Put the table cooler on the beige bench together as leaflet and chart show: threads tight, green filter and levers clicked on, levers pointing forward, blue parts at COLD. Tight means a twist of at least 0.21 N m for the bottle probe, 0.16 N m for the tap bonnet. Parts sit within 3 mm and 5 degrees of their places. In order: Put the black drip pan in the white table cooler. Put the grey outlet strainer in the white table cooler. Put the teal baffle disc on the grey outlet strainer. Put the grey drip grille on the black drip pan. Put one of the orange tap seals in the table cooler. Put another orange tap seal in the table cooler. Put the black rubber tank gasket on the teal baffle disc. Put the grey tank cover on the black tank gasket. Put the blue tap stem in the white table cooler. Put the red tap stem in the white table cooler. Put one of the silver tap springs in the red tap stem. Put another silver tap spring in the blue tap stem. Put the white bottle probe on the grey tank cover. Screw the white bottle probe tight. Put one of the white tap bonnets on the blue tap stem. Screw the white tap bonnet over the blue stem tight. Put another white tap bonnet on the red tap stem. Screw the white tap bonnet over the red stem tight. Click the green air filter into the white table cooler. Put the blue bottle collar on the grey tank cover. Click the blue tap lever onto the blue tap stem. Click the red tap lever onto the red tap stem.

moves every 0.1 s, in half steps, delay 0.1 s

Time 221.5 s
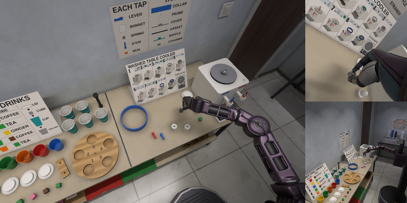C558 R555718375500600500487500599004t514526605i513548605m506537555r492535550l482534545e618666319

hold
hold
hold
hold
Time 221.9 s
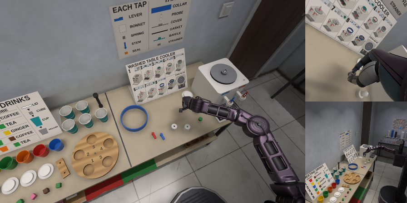C558 R555718375500600500487500599004t514526605i513548605m506537555r492535550l482534545e618666319

R540470500500490500500
R582440502500480500500
R608420504500476500500
R606422503500476500500
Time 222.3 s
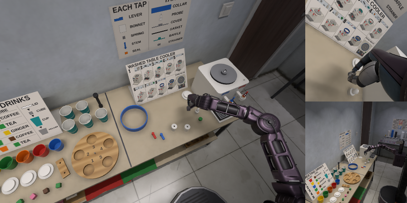C558 R565711376500600500479500598004t514526605i513548605m506537555r492535550l482534545e627663320

R603422503500476500500e607470486
R603422503500476500500e599472480
R603422503498474499500e589478475
R603424503498474499500
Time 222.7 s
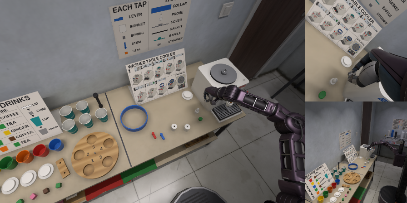C558 R586696377500600501463499593004t514526605i513548605m506537555r492535550l482534545e649657318

R603424503500476500500
R605424505500476500500t500508498
R606430503498474499500
R606444503498472499500
